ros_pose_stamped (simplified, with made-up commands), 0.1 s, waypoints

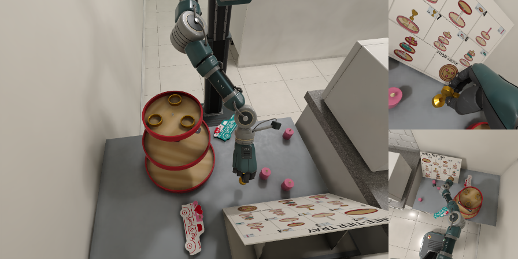R 744 -62 869, 7 -1 -100, 99 -13 7, 5, tips 15 37 124, 23 57 125, 6 56 125, -10 42 57, -22 42 51. Base. Camera 1023 -267 1579, -58 5 -81, 13 99 -3
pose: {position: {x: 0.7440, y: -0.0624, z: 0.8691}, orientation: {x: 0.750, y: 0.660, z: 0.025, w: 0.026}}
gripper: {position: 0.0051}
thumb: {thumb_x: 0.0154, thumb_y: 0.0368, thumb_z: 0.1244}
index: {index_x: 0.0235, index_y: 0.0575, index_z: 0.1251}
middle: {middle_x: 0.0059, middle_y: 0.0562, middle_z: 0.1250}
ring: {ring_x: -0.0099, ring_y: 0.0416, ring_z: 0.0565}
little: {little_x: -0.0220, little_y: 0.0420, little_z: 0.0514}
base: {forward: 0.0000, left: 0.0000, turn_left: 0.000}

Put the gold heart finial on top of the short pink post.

pose: {position: {x: 0.7409, y: -0.0824, z: 0.9294}, orientation: {x: 0.726, y: 0.687, z: 0.026, w: 0.025}}
gripper: {position: 0.0000}
thumb: {thumb_x: 0.0173, thumb_y: 0.0537, thumb_z: 0.1181}
index: {index_x: 0.0222, index_y: 0.0499, index_z: 0.1224}
middle: {middle_x: 0.0055, middle_y: 0.0480, middle_z: 0.1210}
ring: {ring_x: -0.0099, ring_y: 0.0435, ring_z: 0.0556}
little: {little_x: -0.0217, little_y: 0.0420, little_z: 0.0513}
base: {forward: 0.0004, left: 0.0001, turn_left: 0.001}
